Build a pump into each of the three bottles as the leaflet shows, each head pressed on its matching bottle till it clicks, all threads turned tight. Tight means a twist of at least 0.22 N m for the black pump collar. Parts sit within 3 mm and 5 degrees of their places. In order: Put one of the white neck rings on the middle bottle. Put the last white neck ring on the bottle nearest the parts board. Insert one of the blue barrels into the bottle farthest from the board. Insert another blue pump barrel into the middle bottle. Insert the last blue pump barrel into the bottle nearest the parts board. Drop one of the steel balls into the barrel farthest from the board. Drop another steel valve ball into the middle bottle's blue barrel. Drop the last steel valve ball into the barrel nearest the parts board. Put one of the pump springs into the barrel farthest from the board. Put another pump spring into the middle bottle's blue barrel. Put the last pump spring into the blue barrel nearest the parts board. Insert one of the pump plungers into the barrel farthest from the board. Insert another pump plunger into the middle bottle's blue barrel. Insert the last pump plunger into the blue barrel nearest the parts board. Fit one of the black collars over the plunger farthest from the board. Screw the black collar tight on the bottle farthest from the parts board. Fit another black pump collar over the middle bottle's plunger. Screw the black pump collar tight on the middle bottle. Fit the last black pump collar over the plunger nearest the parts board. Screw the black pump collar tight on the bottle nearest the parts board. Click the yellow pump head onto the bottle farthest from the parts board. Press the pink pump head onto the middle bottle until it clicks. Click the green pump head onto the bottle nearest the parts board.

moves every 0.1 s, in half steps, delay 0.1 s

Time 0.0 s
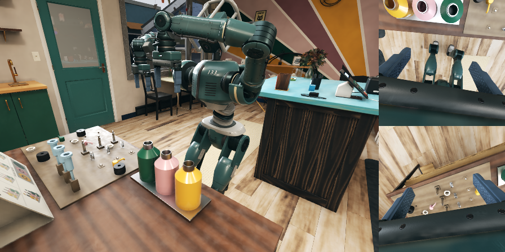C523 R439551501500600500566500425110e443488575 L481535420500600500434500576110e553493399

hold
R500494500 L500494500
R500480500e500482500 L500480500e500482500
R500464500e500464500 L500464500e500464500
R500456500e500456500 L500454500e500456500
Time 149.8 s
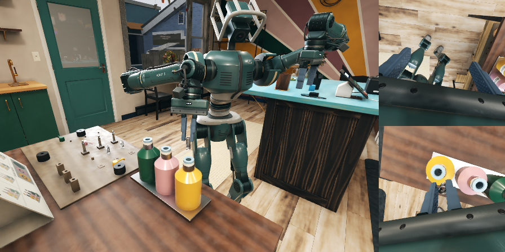C523 R503568380495596471401500516016e445532439 L614532430500600500426500433110e668486481

hold
hold
R498502487
R497504476
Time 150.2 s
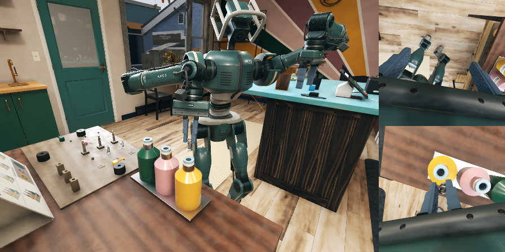C523 R504568380495596471401500516016e445532439 L614532430500600500426500433110e668486481

R496506472
R497504476
R497504480
R498504485
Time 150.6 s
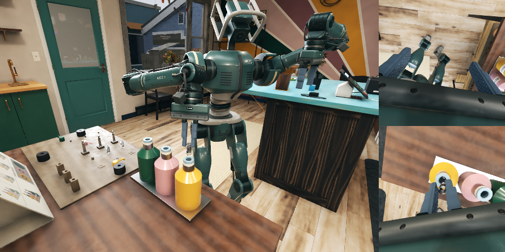C523 R503569375495596471401500516016e447533437 L614532430500600500426500433110e668486481

R498508491
R501514498
R499520502
R499526502
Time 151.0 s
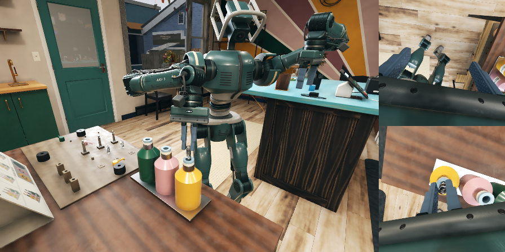C523 R503571373495596471401500516016e448533436 L614532430500600500426500433110e668486481

R500528500
R500526500
R500520500
R500514500
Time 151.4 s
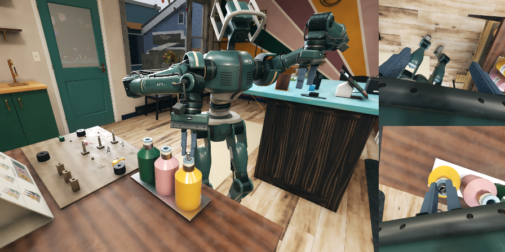C523 R503577373495596471401500516016e448535437 L614532430500600500426500433110e668486481

R500506500
hold
hold
R500500500500500500518
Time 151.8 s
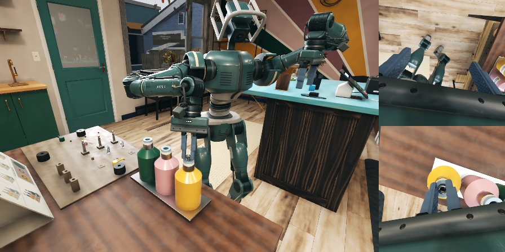C523 R503579373495596471401500516016e447536437 L614532430500600500426500433110e668486481

hold
hold
hold
hold
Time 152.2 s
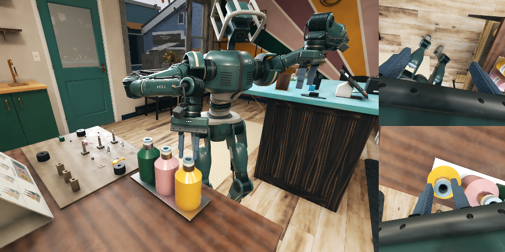C523 R503579373495596471401500516034e447536437 L614532430500600500426500433110e668486481

hold
R498488501500502500500
R490468505500506500500
R468454518502514499500
R430456538504524499500
